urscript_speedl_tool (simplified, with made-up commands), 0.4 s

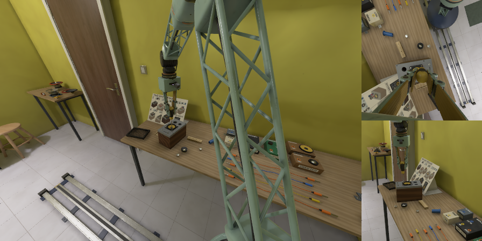R -70 410 764, 0 100 0, -82 0 -57, 31. Base. Head -24 32. Camera 722, 0 54 84, 100 0 0

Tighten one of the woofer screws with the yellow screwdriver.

speedl(in_tool([0.001, 0.001, -0.020, 0.00, 0.00, 0.00]), a=5)
rq_move(223)
set_base([0.000, 0.000, 0.000])
set_head([0.00, 0.00])
